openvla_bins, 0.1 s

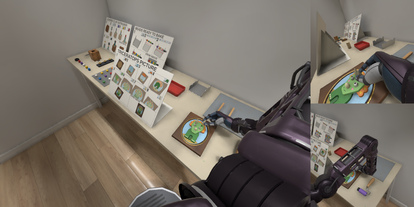R 248 88 577, -82 36 45, 4 -74 67, 3, tips 13 27 104, 13 47 105, 6 37 59, -9 34 52, -18 33 48. Base. Camera 553, 0 -68 -74

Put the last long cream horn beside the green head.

128 128 128 128 128 128 0 128 128 128 128 128 128 128 128 128 128 128 128 128 128 128 128 128 128
